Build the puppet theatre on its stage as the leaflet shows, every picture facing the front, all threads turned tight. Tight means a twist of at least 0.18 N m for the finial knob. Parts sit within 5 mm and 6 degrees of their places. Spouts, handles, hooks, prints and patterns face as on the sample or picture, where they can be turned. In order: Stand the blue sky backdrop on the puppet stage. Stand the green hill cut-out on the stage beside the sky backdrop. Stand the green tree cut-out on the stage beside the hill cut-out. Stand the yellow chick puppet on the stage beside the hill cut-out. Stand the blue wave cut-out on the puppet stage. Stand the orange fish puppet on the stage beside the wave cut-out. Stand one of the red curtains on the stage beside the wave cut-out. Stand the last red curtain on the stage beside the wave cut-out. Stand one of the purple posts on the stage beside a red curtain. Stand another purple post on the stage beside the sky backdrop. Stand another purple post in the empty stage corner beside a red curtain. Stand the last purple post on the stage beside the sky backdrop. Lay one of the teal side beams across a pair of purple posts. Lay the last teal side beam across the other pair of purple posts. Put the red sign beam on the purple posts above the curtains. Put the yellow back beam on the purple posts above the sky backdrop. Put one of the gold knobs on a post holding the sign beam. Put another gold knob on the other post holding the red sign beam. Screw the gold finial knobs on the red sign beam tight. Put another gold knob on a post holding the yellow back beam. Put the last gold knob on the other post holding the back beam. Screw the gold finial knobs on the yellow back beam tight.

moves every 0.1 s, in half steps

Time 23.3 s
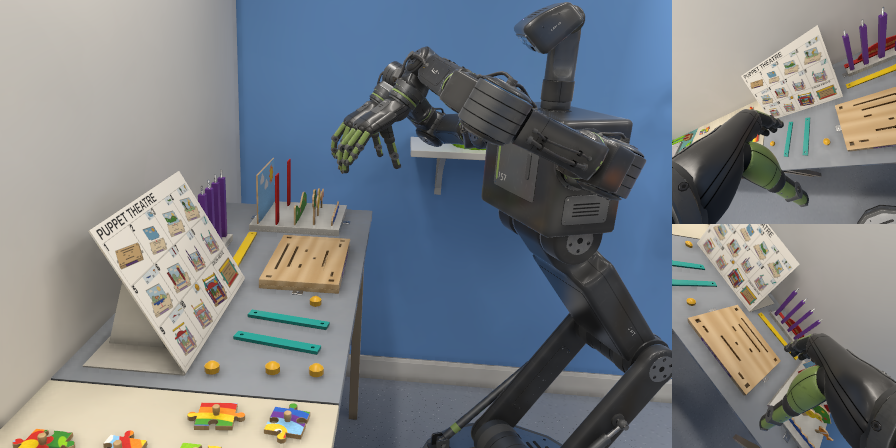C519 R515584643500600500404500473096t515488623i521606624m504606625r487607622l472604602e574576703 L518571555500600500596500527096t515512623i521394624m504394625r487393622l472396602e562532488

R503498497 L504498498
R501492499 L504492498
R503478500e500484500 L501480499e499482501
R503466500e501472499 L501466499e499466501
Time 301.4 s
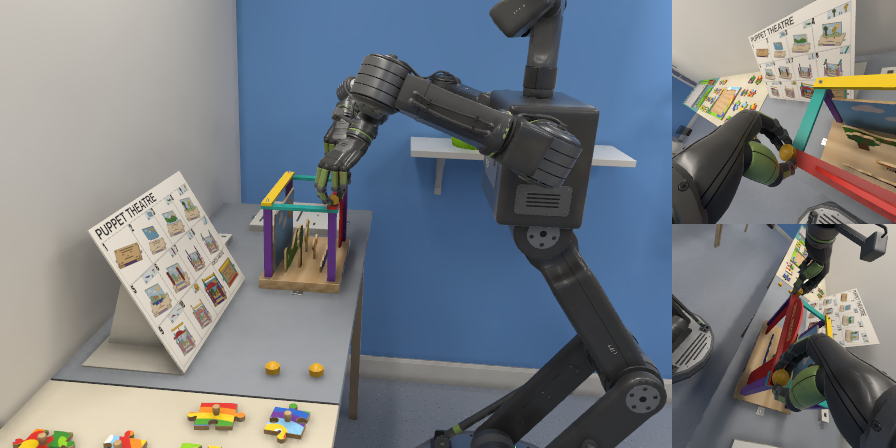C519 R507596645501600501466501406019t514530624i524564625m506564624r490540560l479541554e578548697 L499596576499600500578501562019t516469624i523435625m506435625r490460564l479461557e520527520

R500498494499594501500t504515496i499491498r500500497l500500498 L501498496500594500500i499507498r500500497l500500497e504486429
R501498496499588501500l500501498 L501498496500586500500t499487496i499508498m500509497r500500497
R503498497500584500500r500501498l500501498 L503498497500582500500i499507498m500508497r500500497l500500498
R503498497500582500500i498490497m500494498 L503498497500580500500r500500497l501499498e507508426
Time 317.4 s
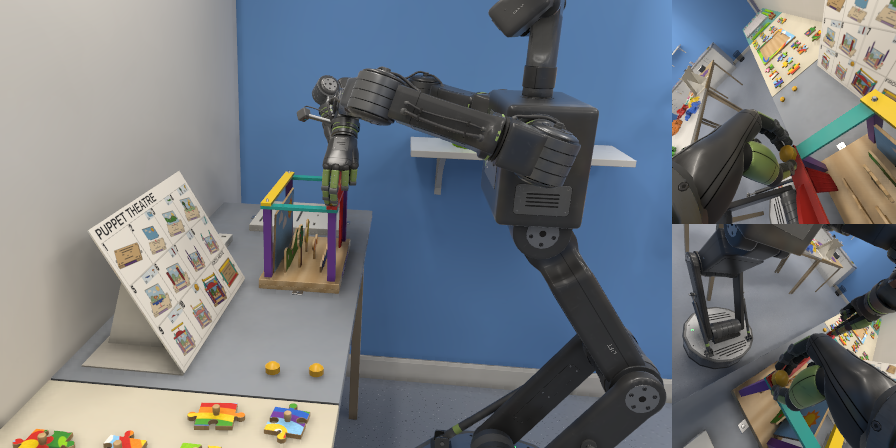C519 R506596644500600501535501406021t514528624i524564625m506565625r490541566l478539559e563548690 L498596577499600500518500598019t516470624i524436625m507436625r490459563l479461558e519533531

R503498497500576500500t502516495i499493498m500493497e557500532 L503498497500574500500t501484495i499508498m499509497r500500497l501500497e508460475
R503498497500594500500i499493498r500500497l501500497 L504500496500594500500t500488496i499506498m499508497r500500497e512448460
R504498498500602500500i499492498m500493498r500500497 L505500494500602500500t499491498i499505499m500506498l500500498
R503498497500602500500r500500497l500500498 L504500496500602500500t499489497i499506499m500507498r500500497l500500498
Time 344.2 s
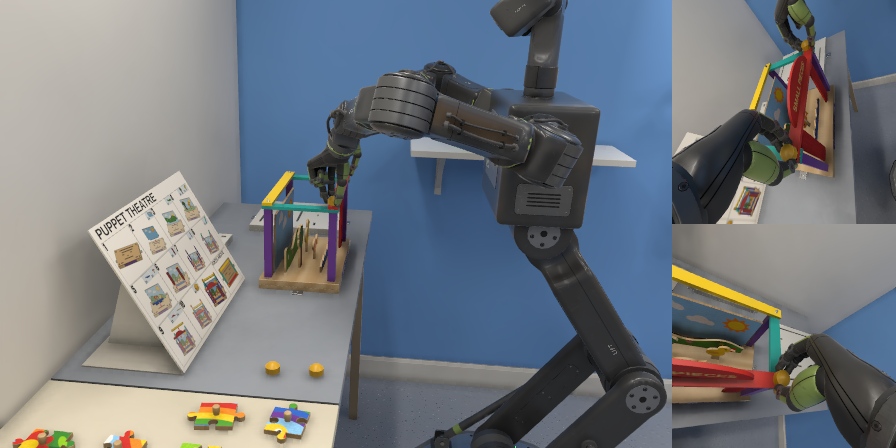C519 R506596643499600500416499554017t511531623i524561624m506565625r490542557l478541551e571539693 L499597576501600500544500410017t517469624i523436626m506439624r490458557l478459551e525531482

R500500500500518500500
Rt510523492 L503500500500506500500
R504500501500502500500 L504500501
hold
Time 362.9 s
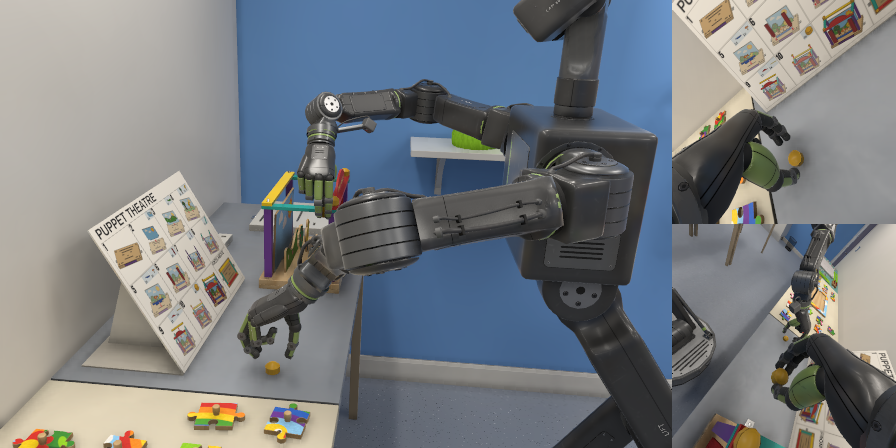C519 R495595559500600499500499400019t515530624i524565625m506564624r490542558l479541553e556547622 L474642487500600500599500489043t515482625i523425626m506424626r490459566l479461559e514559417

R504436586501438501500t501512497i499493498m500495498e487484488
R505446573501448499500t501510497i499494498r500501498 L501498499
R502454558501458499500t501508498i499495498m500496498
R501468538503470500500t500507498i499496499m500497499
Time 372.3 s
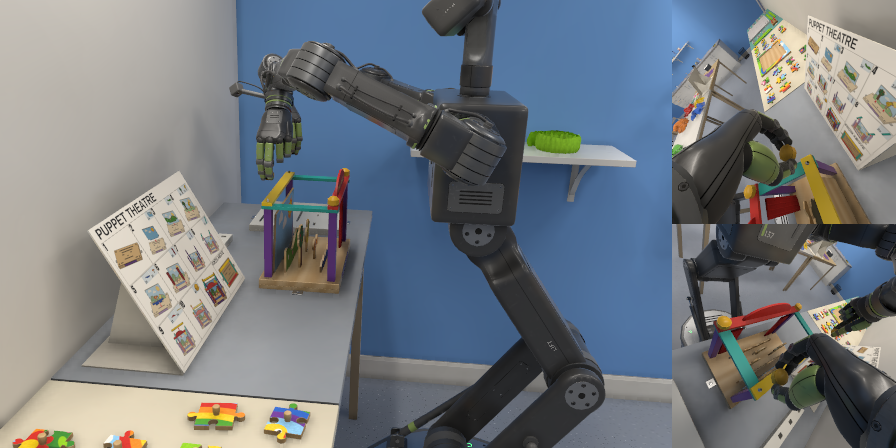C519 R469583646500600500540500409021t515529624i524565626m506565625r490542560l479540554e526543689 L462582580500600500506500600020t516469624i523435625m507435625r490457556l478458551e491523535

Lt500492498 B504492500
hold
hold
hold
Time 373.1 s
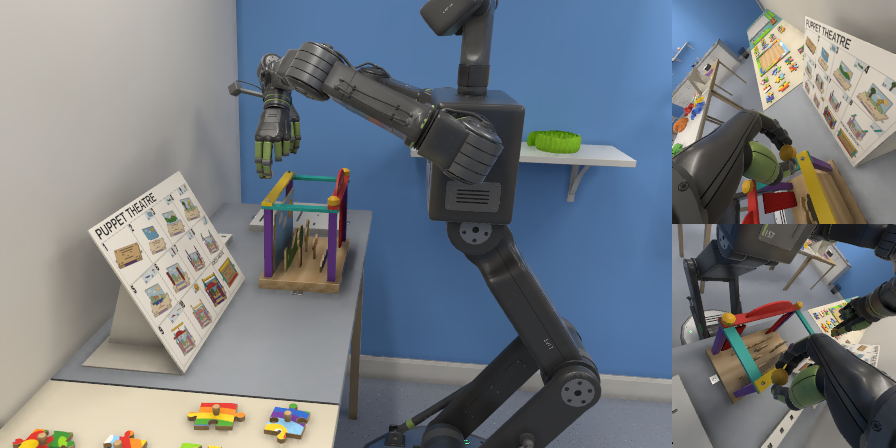C519 R468583649500600500540500408021t515529624i524565626m506565625r490542560l479540554e525544691 L461582582500600500506500600020t516469624i523435625m507434625r490457556l478458551e491523538

hold
hold
R503510497 L502510494
R504522498 L504522493e490522496
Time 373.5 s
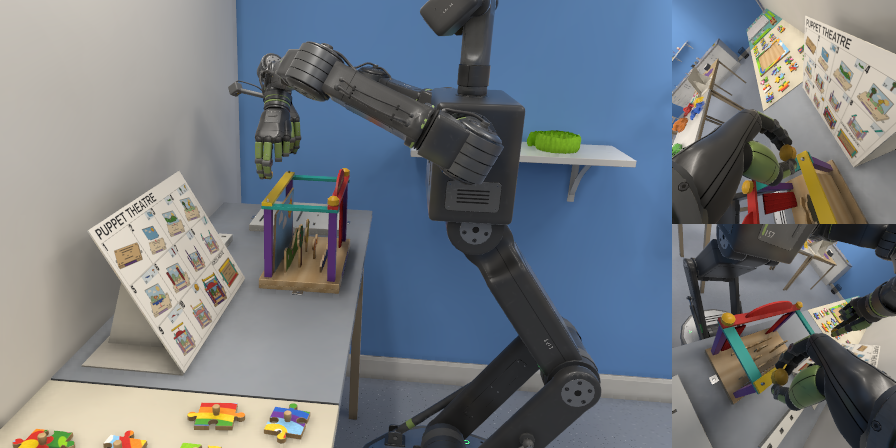C519 R469584648500600500540500409021t515529624i524565626m506565625r490542560l479540554e525544691 L461583581500600500506500600020t516469624i523435625m507434625r490457556l478458551e490524538

R504526498 L505526491500500503500e487526494
R503520497500498500500 L505520491e488522492
R504510496 L504510496
hold
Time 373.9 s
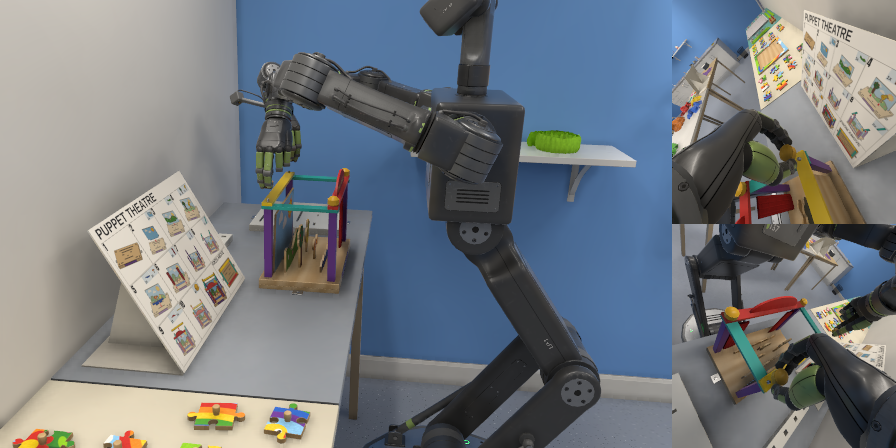C519 R469588648500600500541500409021t515529624i524565626m506565625r490542560l479540554e526546691 L462588580499600500506500600020t516469624i523435625m507434625r490457556l478458551e488528536

hold
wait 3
R501496499
L503496497
hold
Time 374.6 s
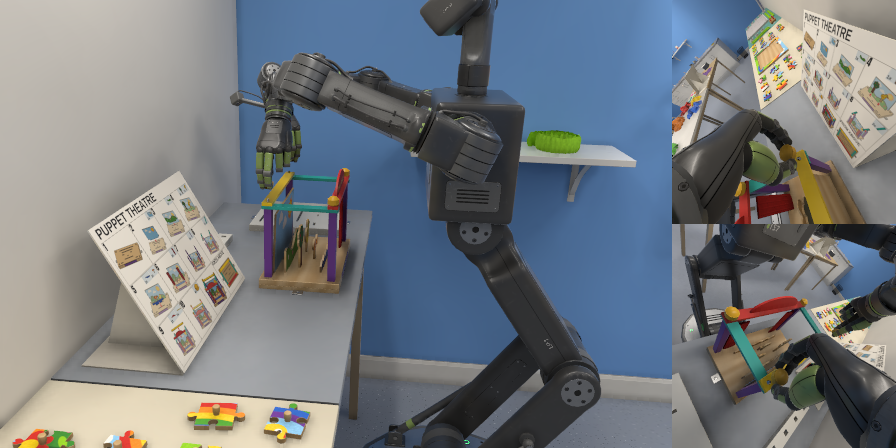C519 R469588648500600500541500409021t515529624i524565626m506565625r490542560l479540554e526546691 L462588580499600500506500600020t516469624i523435625m507434625r490457556l478458551e488528536

hold
hold
R501504499 L501506499i500502500
R503512500 L500514500
R504516501 L500518503
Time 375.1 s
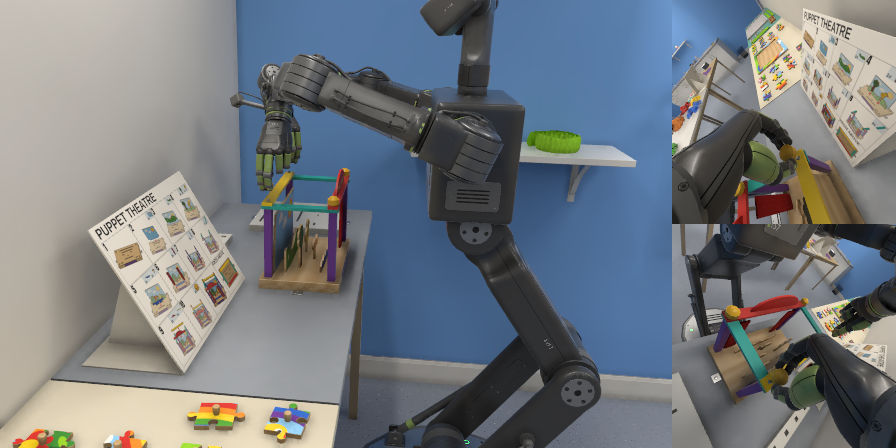C519 R469590648500600500541500409021t515529624i524565626m506565625r490542560l479540554e526547691 L461590580499600500506500600020t516469624i523434626m507434625r490457556l478458551e488529536

R504516501 L501518501
R503516500 L503516500t500494498e493524505
R501512499 L503512497t500495498r500501501l500500501e493522502
L501506496500498500500t500496499r500501502e497512500
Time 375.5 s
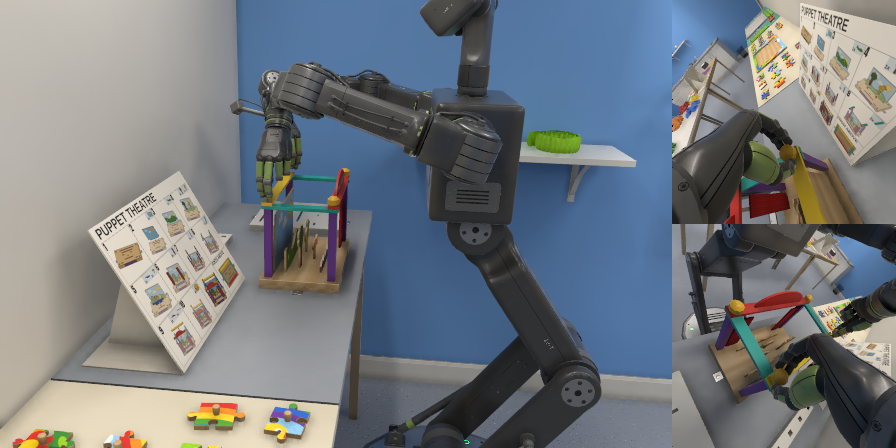C519 R469594649500600500541500409021t515529624i524565626m506565625r490542560l479540554e526548692 L461594581499600500506500600020t516469624i523434626m507434625r490457556l478458551e487533537

R503498497 Lt500495499
Lt500492498i500503499m499505498
Lr499500499
hold
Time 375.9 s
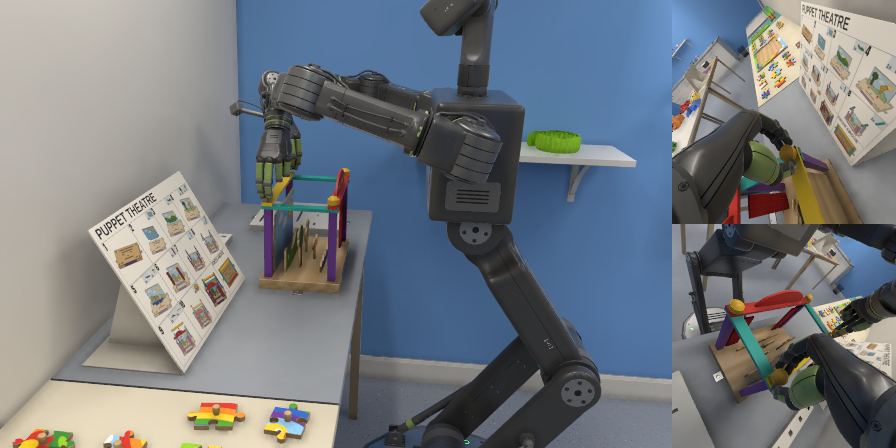C519 R469594649500600500541500409021t515529624i524565626m506565625r490542560l479540554e526548692 L461594581499600500505500600020t516470624i524435625m506435625r490458558l478458552e487533537

R501500499 L503498497t500491498r500499499l500500499
R500502497 L504500496
R501502496 L504502496t500490497i499503499m500506498r500499499
R501502493 L504504496t500491498
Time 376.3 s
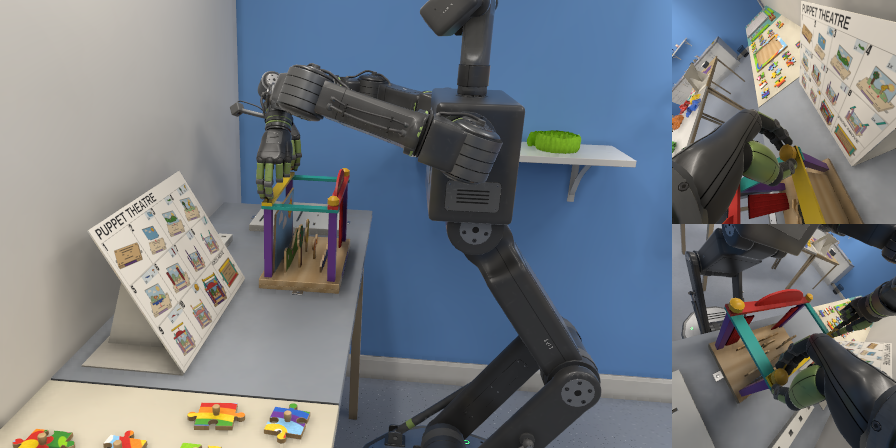C519 R469595649500600500541500409021t515529624i524565626m506565625r490542560l479540554e526549692 L462594581499600500505500600019t516469624i524435625m506435625r490457556l478458551e487533536

R502504494 L504504496t500492498m500505498
R501502496500504500500 L504502496500504500500
R503500500500524500500 L504500496500524500500e496504489
R506498500500548500500 L503498497500548500500e502482483
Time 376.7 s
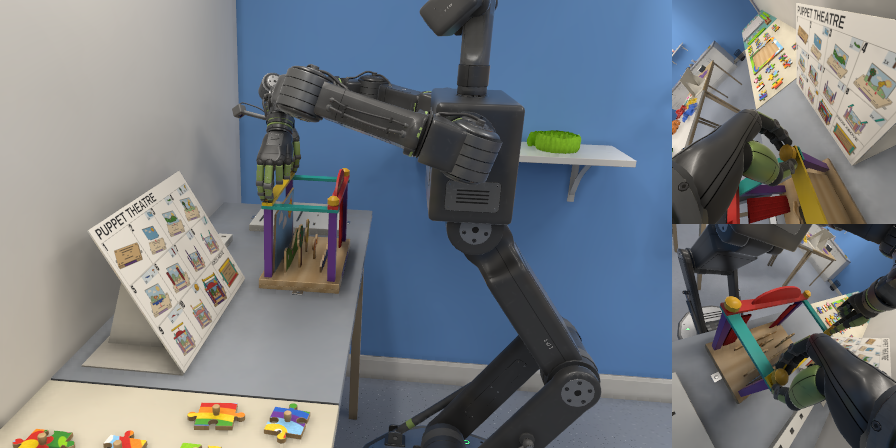C519 R469596649500600500534500406020t515530624i524565625m506565625r490542560l479540554e528549693 L462595580499600500513500599019t517469624i523435625m506435625r490457556l478458551e486533535

R507496498500574500500t501504499i499497499m500497499 L503498497500574500500e511452475
R505496497500592500500 L504496498500592500500t500490497
R504496496500600500500t502505499r500500499e576494535 L504498498500600500500t499490497e505468443
R502496494500602500500t503507498m500496498l500500499 L503498497501600501500e498488429
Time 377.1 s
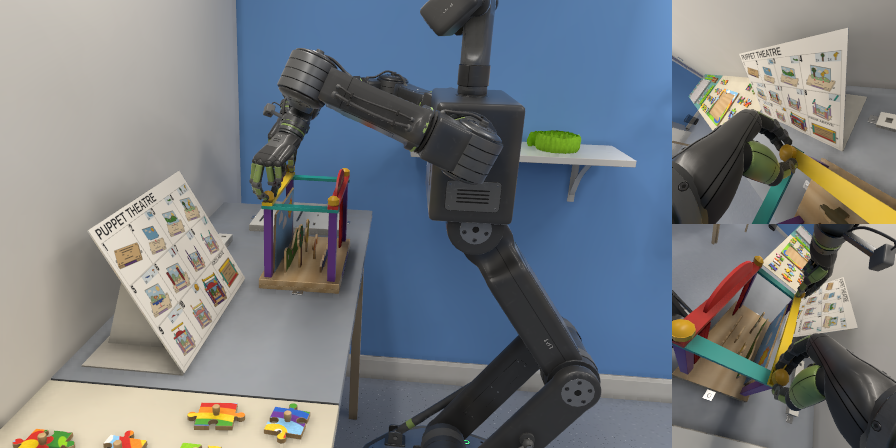C519 R470596649501600500470500405020t514530624i523564625m506565625r490542560l479540554e543548701 L462595581499600500571500571019t517469624i523435625m506435625r490457556l478458551e488525526

R501496493500594500500t503508498i500496499m500495498r500501498l500501498 L504498496500592500500i500504499m500505498
R500496494501586501500r500501497 L504498496500584500500
R500496497501582501500t502509498i499496499l500501498 L503498497500582500500
R500496497499582501500 L504498496500582500500e509508423
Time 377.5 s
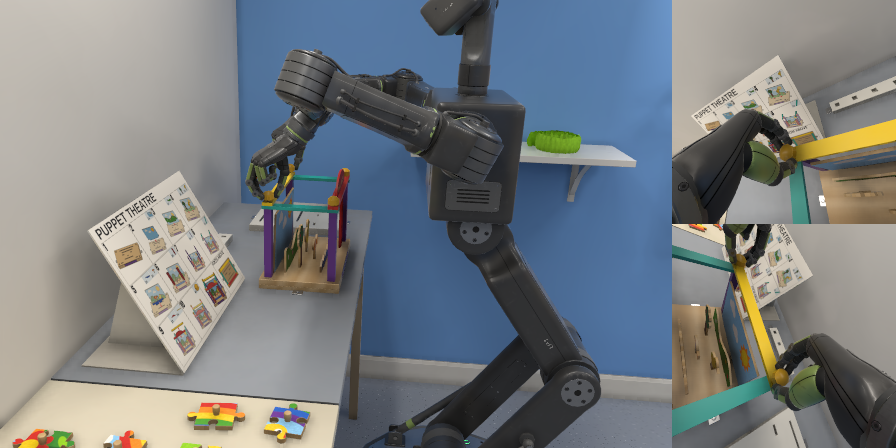C519 R469595648501600501417501445019t515530624i524564625m506564624r490543557l478541552e552547704 L463595581500600500599500511019t517469624i524435625m506435625r490457556l478458551e488525509

R501496499499582501500r500501499 L504498496500582500500
R503498497500584500500 L502498494500584500500
R503498497500588500500 L501498496501586499500e514522427
R501496499501584501500 L500498494503582500500m500506498
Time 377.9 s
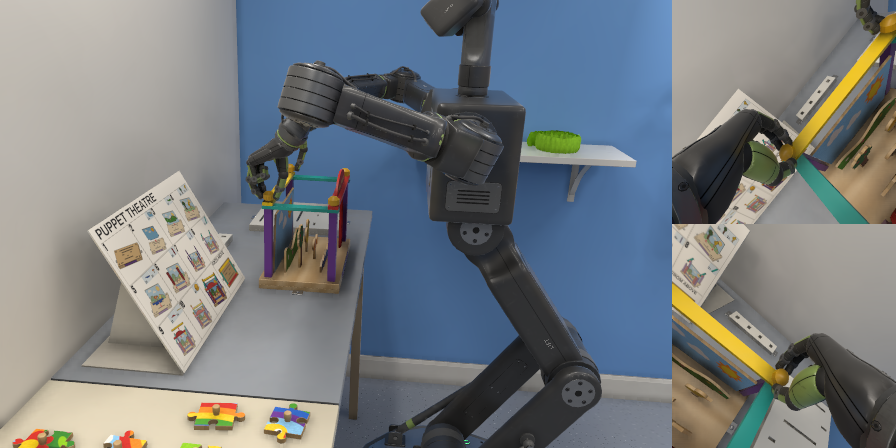C519 R470595648500600500400500505019t515530624i523564625m506564624r490543556l478542551e548545703 L463595580501600500586499449019t517469624i524435625m506435625r490457556l478458551e491529492

R501496499501578501500t502507498 L500498497501576501500
R501498496501574499500 L500498500500572500500t498490497
R501498496501572499500 L500498500500572500500
R503496497500572500500e435478459 L500498497500572500500
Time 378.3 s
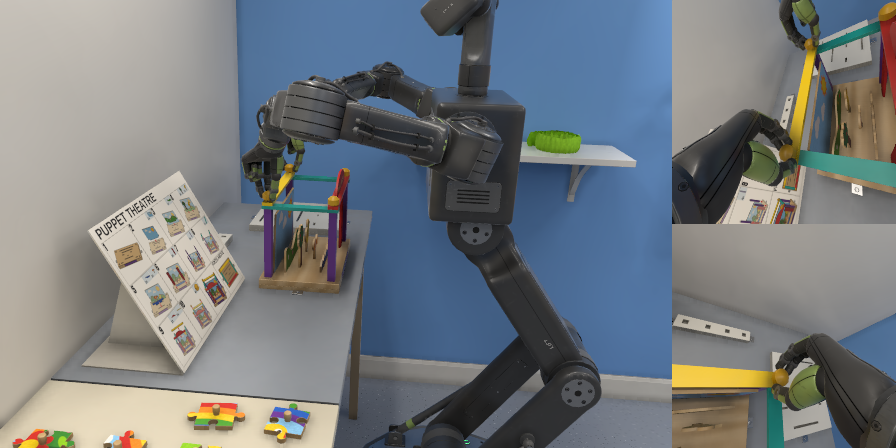C519 R469595648499600500419499558019t515530624i523564625m506564624r490543556l478542551e534542696 L463596580501600500545500411019t516469624i524435625m506435625r490457556l478458551e492535485

R503496497500574500500t502508498 L500498497500572500500e483576501
R501498496500580500500e436478449 L500498497500580500500e476604519
R501498496500588497500t501509498e439458439 L501498496500590500500
R501498496500594497500m500495498e447432427 L501498499501596501500
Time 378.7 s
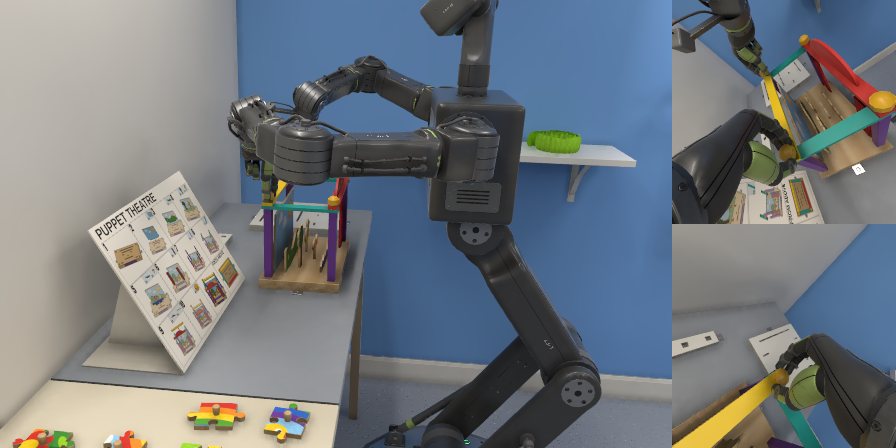C519 R469595647500600500467500595019t515530624i523564625m506564624r490543556l478542551e521535685 L462596580501600499486499401019t516468624i524435625m506434625r490457556l478458551e487552489

R503498497500598500500e456432423 L503498500501600501500
R501496499500594500500e465450431 L503498500501594501500
R501496499500582500500e471478451 L503498500499582501500
R504494498500552500500t502507498 L504496498499552501500
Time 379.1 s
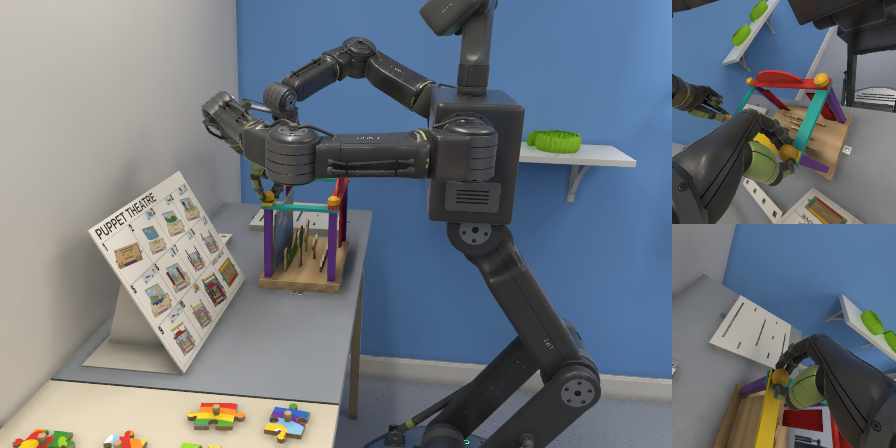C519 R469595647500600501535499594019t515531624i524565625m506565624r490543556l478542551e514524671 L462596580501600499426500433019t516468624i524435625m506434625r490457556l478458551e482555505

R504492498500520500500 L504494498499520501500
hold
L505494497
hold
